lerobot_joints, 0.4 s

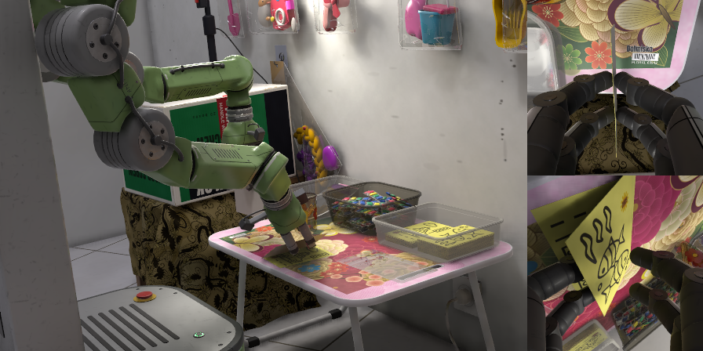R joints -18 -41 53 64 37 -46 -60, 439 -11 338, 50 44 -75, 10 83 55, 26, tips 19 -21 146, 18 21 147, -18 21 146, -18 -21 147. L joints 7 -24 82 30 34 -107 27, 476 247 412, 0 0 -100, -100 0 0, 0, tips 18 6 148, 18 -9 149, -18 -6 149, -18 9 149. Torso joints 333. Camera -392 -1365 822, 48 85 -21, 85 -51 -10
{"right_j1.pos": -18.0, "right_j2.pos": -41.3, "right_j3.pos": 53.2, "right_j4.pos": 63.9, "right_j5.pos": 36.8, "right_j6.pos": -45.8, "right_j7.pos": -59.6, "right_grip.pos": 21, "right_thumb_x.pos": 18.6, "right_thumb_y.pos": -21.3, "right_thumb_z.pos": 146.4, "right_index_x.pos": 18.4, "right_index_y.pos": 20.8, "right_index_z.pos": 146.6, "right_middle_x.pos": -18.4, "right_middle_y.pos": 20.9, "right_middle_z.pos": 146.4, "right_ring_x.pos": -18.4, "right_ring_y.pos": -20.9, "right_ring_z.pos": 146.8, "left_j1.pos": 7.1, "left_j2.pos": -23.8, "left_j3.pos": 82.5, "left_j4.pos": 29.7, "left_j5.pos": 34.3, "left_j6.pos": -107.2, "left_j7.pos": 27.0, "left_grip.pos": 0, "left_thumb_x.pos": 18.3, "left_thumb_y.pos": 5.8, "left_thumb_z.pos": 148.3, "left_index_x.pos": 18.4, "left_index_y.pos": -8.7, "left_index_z.pos": 148.8, "left_middle_x.pos": -18.4, "left_middle_y.pos": -6.5, "left_middle_z.pos": 148.5, "left_ring_x.pos": -18.4, "left_ring_y.pos": 8.7, "left_ring_z.pos": 148.6, "t1.pos": 333.2}

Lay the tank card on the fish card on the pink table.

{"right_j1.pos": -23.8, "right_j2.pos": -41.2, "right_j3.pos": 57.1, "right_j4.pos": 61.5, "right_j5.pos": 19.9, "right_j6.pos": -50.8, "right_j7.pos": -44.0, "right_grip.pos": 32, "right_thumb_x.pos": 18.6, "right_thumb_y.pos": -27.8, "right_thumb_z.pos": 146.4, "right_index_x.pos": 18.4, "right_index_y.pos": 28.2, "right_index_z.pos": 146.6, "right_middle_x.pos": -18.4, "right_middle_y.pos": 28.4, "right_middle_z.pos": 146.4, "right_ring_x.pos": -18.4, "right_ring_y.pos": -28.4, "right_ring_z.pos": 146.8, "left_j1.pos": 7.1, "left_j2.pos": -23.8, "left_j3.pos": 82.5, "left_j4.pos": 29.7, "left_j5.pos": 34.3, "left_j6.pos": -107.2, "left_j7.pos": 27.0, "left_grip.pos": 0, "left_thumb_x.pos": 18.3, "left_thumb_y.pos": -3.9, "left_thumb_z.pos": 144.1, "left_index_x.pos": 18.4, "left_index_y.pos": 4.9, "left_index_z.pos": 143.0, "left_middle_x.pos": -18.4, "left_middle_y.pos": 6.0, "left_middle_z.pos": 142.9, "left_ring_x.pos": -18.4, "left_ring_y.pos": -3.6, "left_ring_z.pos": 142.8, "t1.pos": 333.2}
